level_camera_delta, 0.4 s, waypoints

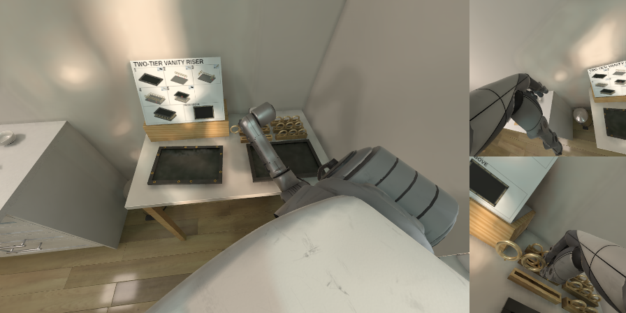R 89 605 665, -1 99 16, -7 -16 98, 1, tips 17 41 135, 26 58 136, 7 59 135, -11 52 132. L -479 -83 328, 0 100 0, 61 0 -79, 104, tips 9 10 133, 25 -112 135, 6 -113 135, -11 -113 131. Base. Head -38 52. Camera 1622, 0 79 61, 100 0 0

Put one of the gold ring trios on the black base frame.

R400507486501501500499t501519493i497487495m500495498r500500500 L500500501500500500500 B500500500
